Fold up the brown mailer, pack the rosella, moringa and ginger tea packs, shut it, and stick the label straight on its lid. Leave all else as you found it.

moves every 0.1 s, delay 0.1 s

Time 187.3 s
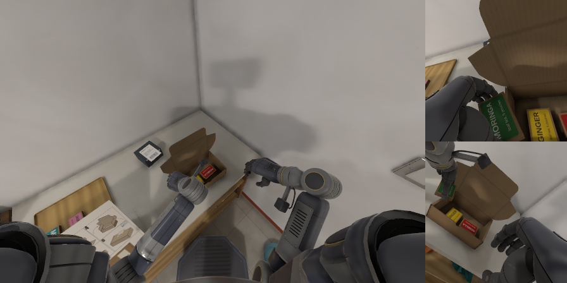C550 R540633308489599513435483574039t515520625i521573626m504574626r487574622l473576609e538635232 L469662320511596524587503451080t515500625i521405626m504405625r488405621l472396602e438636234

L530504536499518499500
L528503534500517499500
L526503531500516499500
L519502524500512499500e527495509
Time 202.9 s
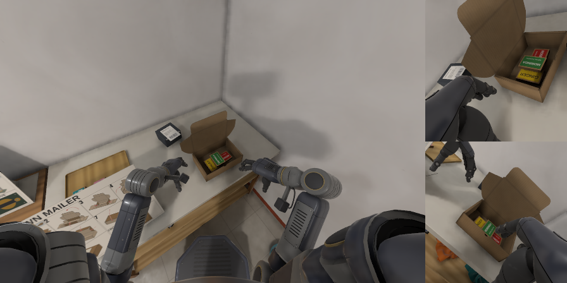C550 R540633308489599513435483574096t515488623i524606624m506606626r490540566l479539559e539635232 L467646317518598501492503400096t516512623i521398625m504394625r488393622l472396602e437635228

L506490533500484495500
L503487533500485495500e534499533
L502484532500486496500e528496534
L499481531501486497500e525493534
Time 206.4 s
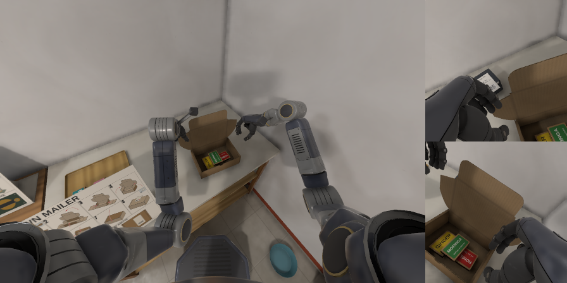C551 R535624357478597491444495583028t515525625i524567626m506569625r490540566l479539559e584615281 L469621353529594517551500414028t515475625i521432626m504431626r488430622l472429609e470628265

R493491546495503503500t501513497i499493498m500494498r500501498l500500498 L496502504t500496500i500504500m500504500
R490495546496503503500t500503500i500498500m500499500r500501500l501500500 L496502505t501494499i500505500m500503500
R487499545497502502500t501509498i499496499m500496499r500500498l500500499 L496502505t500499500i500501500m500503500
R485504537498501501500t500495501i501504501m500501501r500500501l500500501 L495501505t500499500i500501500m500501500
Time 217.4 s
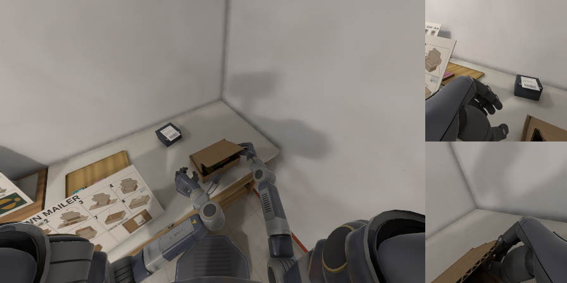C550 R533656362435553555556484581001t517535625i525553626m506550624r490542558l478541553e551637235 L474644322500564576593529476024t515473624i521434626m504434625r487434621l472431609e436636235

L500489510488501512500
L500489510487502512500
L500490510487502512500
L501490510488502512500
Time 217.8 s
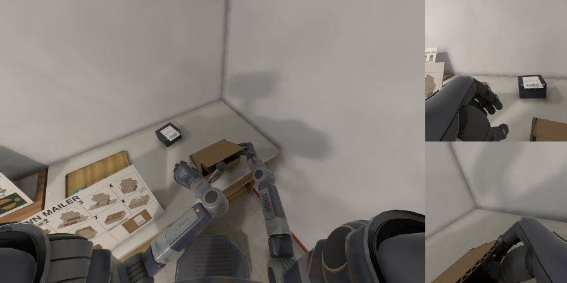C550 R533656362435553555556484581001t517535625i525553626m506550624r490542558l478541553e550637235 L473640326488577563586540467024t515473624i521434626m504434625r487434621l472431609e446637237

L501490511488502513500
L502491513488503512500
L503492514488505511500e525496508
L504494516488507510500
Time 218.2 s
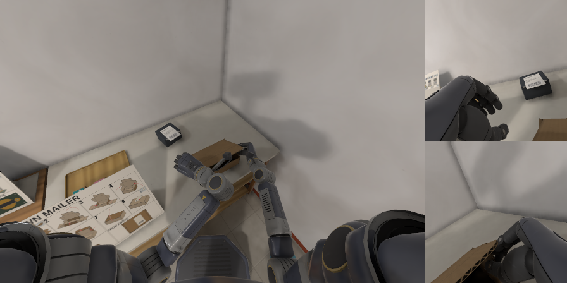C550 R533656362435553555556484581001t517535625i525553626m506550624r490542558l478541553e550637235 L473637330476583550577548458024t515473624i521434626m504434625r487434621l472431609e457636241

L506496518488509509500
L508498521489511507500
L510501523491513503500
L511504524493515499500
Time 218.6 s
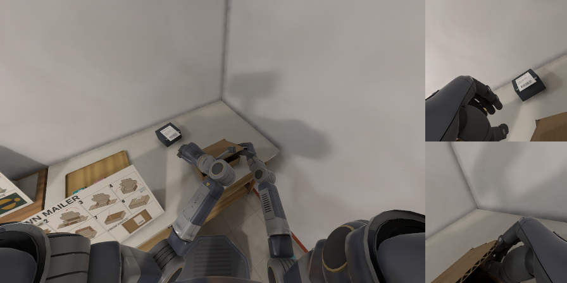C550 R533656362435553555556484581001t517535625i525553626m506550624r490542558l478541553e550637235 L476635339468588536562548438024t515473624i521434626m504434625r487434621l472431609e466634245

L512507524494516497500
Rt499510497 L512508523495516496500
L512509521495516495500
L513511516494517495500
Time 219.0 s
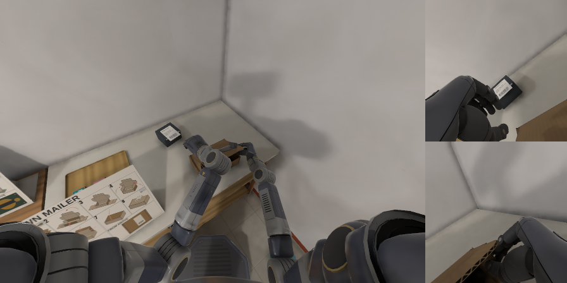C550 R533656362435553555556484581001t517535625i525553626m506550624r490542558l478541553e550637235 L482638349478592533547539421024t515473624i521434626m504434625r487434621l472431609e469633249

L513514509494516496500
L512516500494516497500
L511515495495514497500
L506508496
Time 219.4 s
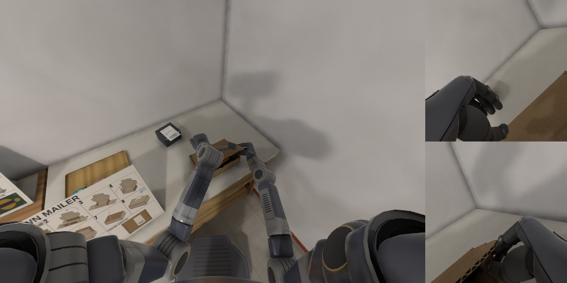C551 R533656362435553554556484582001t517535625i525553626m506550624r490542558l478541553e550637235 L488644353491596527527528408024t515473624i521434626m504434625r487434621l472431609e468633250

L501503498499502499500
hold
hold
hold
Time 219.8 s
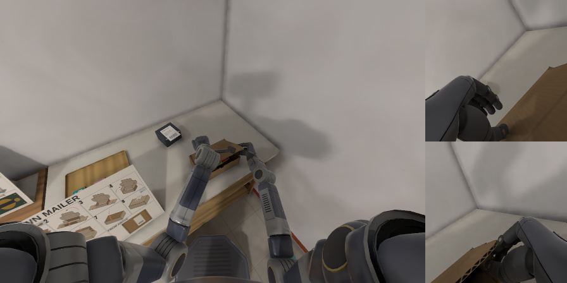C550 R533656362435553555556484581001t517535625i525553626m506550624r490542558l478541553e550637235 L490647353494597525521526406024t515473624i521434626m504434625r487434621l472431609e466633249

hold
hold
L499500500
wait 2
Rt499509498i499496499
Rt500504499i499498500
Rt500499500i500501500
Rt500498500i500501500m500502500
Rt500497500i500504501m500504500
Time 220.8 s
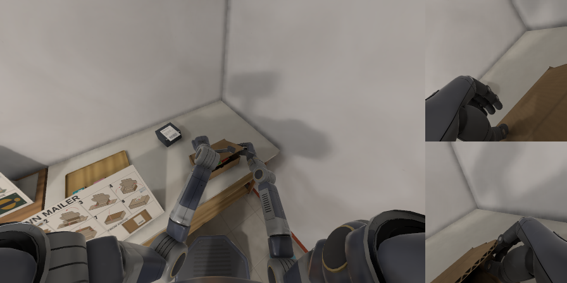C550 R533656362435553554556484582002t518534625i525554627m506550624r490542558l478541553e550637235 L490647353494597525521526406024t515473624i521434626m504434625r487434621l472431609e466633249

Rt499496499m500505500
Rt499492499i500514499m500511501r500500502l500500502
Rt498494499i499516499m500512501r500499505
Rt498497500i499510498
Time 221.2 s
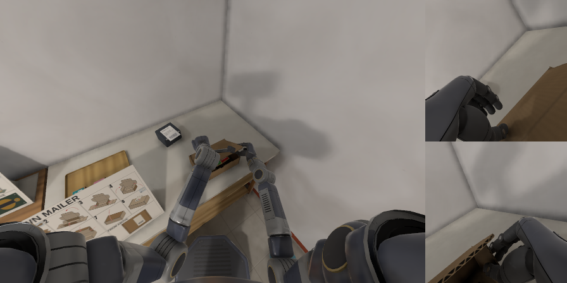C551 R532657362435554554555484582013t517529625i524558628m506556624r490542559l478540553e550637235 L490647353494597525522526406023t515472624i521434626m504434625r487434621l472431609e466633249

Rt499500500i500503499m500505501r500500502l500500502
Rt499501500i500498500r500500502 Lt500501500
Rr500500502l500500502
Ri500499500
Rr500499501l500500502 Lt499502500
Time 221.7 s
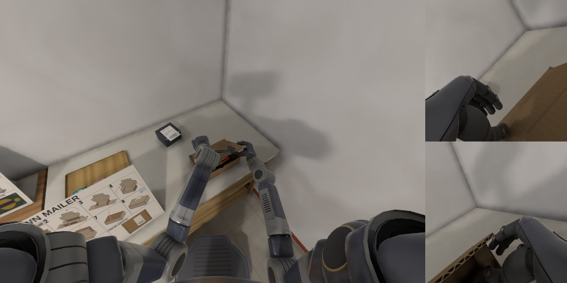C551 R532657362435554554555484582025t515527624i524567626m506566625r490541564l478540557e550637235 L490647353494597525522526406023t515472624i521434626m504434625r487434621l472431609e466633249

Rr500499501
Rr500499501
Rl501499501
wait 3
R503496493500498500500
R508489482500494500500e494498490 Lt500502501
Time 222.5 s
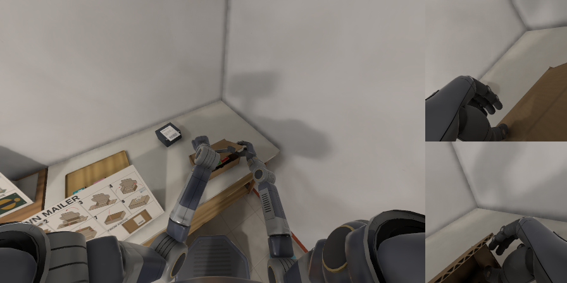C551 R532657362435554554555484582024t515527624i524566626m506566625r490540566l479539559e550637235 L490647353494597525522526406023t515472624i521434626m504434625r487434621l472431609e466633249

R515484480500492500500
R523484484501490499500
R532487496503492496500
R534489508505494492500 Lt500503500
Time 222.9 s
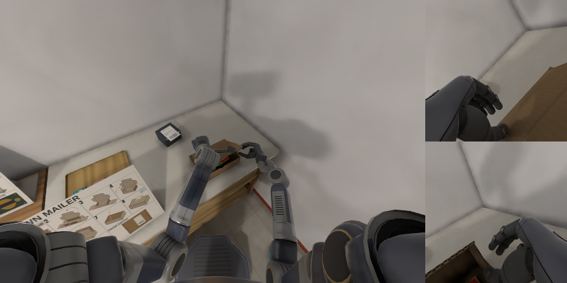C550 R541651355430554546545483588024t515527624i524566626m506566625r490540566l479539559e548636232 L490647353495597525522526406023t515472625i521434626m504434625r487434621l472431609e466633249

R528490510506496489500 L500503496499500500500
R518488504507497486500 L500509489497501500500
R510487498507498484500 L501514483495502499500
R505486495506498483500 L501515481495503499500
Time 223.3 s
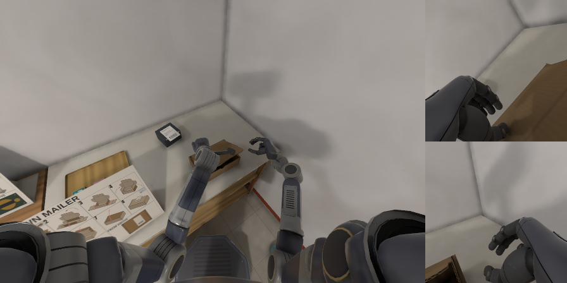C551 R551647358436561547536470588024t515527624i524566626m506566625r490540566l479539559e551637238 L490648351495597523521524405022t515471624i521434626m504434625r487434621l472431609e465634248

R504486495506498483500 L501516484495505499500t499505501
R503486495506497484500 L501519488493509499500
R503487495506497484500 L501520492493512499500t499506501
R503487494506498484500 L501519495493513499500
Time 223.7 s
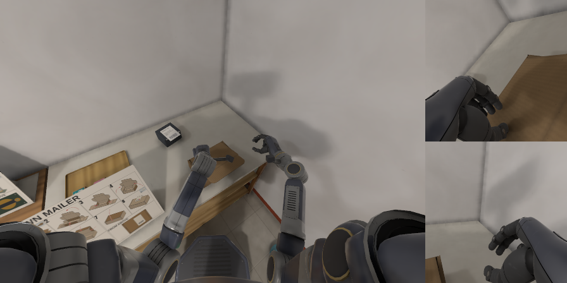C550 R554641356453572551521453585024t515527624i524566626m506566625r490540566l479539559e550637237 L491656344498599514511514402023t516472624i521434626m504434625r487434621l472431609e461635245

R502486493507498484500 L499508499495514500500
R501486492507497484500 L496492506497515500500t498505501
R501486491507496484500 L494480512499516500500
R500486489507496484500 L493476515500517500500t499501500e516494519
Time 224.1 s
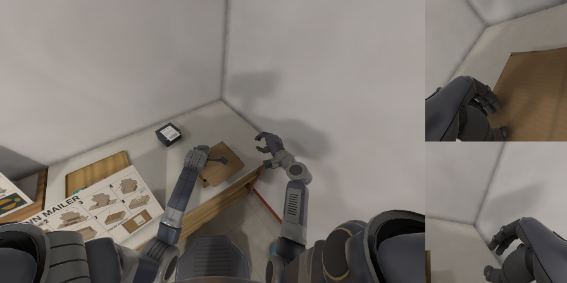C550 R556636354470576557504441581024t515527624i524566626m506566625r490540566l479539559e549637235 L491657345501600507489507401028t515477625i521434626m504434625r487434621l472431609e461635247

R496486485507495485500 L491479519500517500500t500499500
R492485480507493486500 L489484524500517500500t501496499
R487485474507491490500 L487488526500517499500
R480487469506489496500 L486491526498517498500
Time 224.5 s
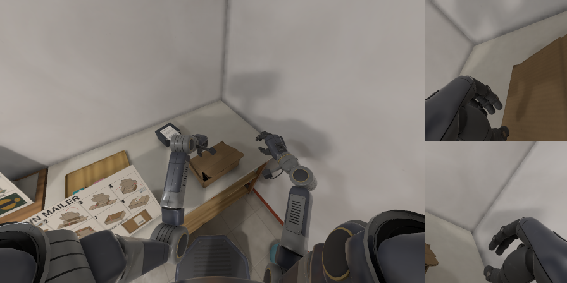C551 R554629347481575563483434573024t515527624i524566626m506566625r490540566l479539559e545636230 L487649355502600505464506407026t515475625i521434626m504434625r487434621l472431609e467632257

R475490467505488500500 L487493525496516496500
R472492469504489501500 L488495523494514495500t500499500
R469495475504490502500 L489498521494514494500
R467497481503492502500 L491501520496514493500
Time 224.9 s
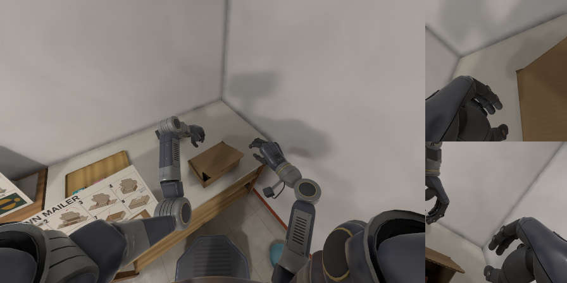C551 R543625334472571565471429565024t515527624i524566626m506566625r490540566l479539559e539633220 L482647366509600497444502417024t515473624i521434626m504434625r487434621l472431609e469624274

R466499485503494502500 L492505518499513493500
R465501489503495502500 L494510513504512493500
R465501492503496502500e495492485 L497514508509511492500
R467501492503496502500 L500517504512509492500
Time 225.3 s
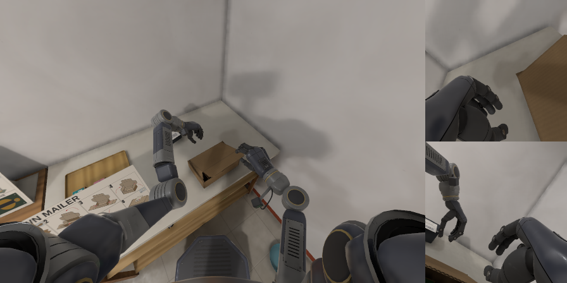C551 R529625329465567565468426559024t515527624i524566626m506566625r490540566l479539559e536629210 L480649372518598494430508429024t515473624i521434626m504434625r487434621l472431609e465617286

R476501494503497502500 L500519502514507493500
L501520501514507493500
R498500499 L501515500511505494500
L500506500
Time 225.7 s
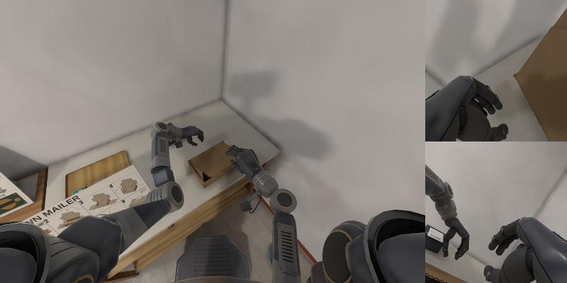C550 R519625327461564566467423555024t515527624i524566626m506566625r490540566l479539559e535627207 L480658375531595511424531443024t515473624i521434626m504434625r487434621l472431609e462620284

hold
hold
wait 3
R501500500 L501499498
hold
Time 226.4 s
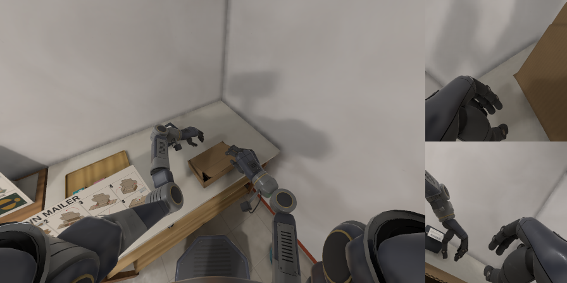C551 R519625327461564566467423555024t515527624i524566626m506566625r490540566l479539559e535627207 L480659375532594513424533444024t515473624i521434626m504434625r487434621l472431609e461620283

R500500499
hold
hold
Rt500505500i500494500m500495500 L502505493501499500500t500509500i500491499m500491500r500491500l500492500
R501501498 L504511487501497500500t500516500i500484499m500484500r500483500l501486500
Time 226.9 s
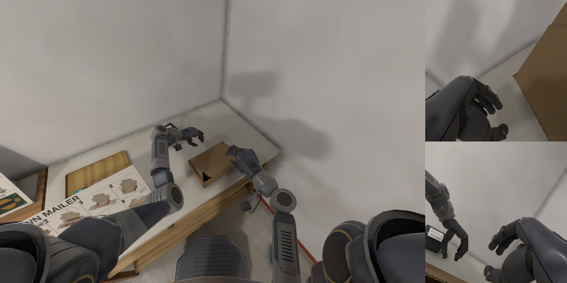C551 R519625327461564566467423555024t515527624i524566626m506566625r490540566l479539559e535627207 L481659375532594513424533444024t515473624i521434626m504434625r487434621l472431609e462621283

R503511494502498501500t500505500i500494500m500495500 L505512485500496500500i500486500r500487500
R505521489503496502500t500504500i500494500m500495500e501497494 L506511485500497500500r500492500l500492499
R506525487504496503500t500504500i500494500m500495500e504498493 L505511487500497500500
R506525489504496503500t500504500i500493500m500495500e502499496 L505510488
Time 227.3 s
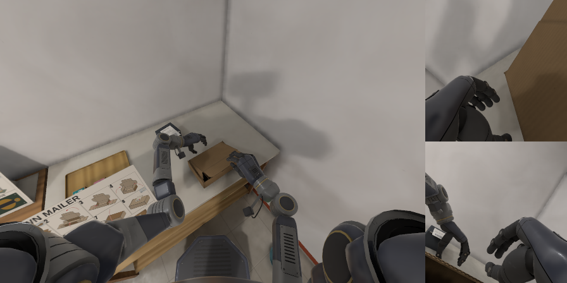C551 R520631324457561566467421551010t515533624i524558626m506559625r490540566l479539559e535626205 L483665368531594515427534441055t515488624i521418625m504418625r487418621l473416609e463625275

R503519494503497502500t500505500i500493499m500495500 L505508491500498500500
R499511500t500505500m500495500 L504506493
R497507504t500505500m500495500 L503505495
R496505505t500505500 L504504496
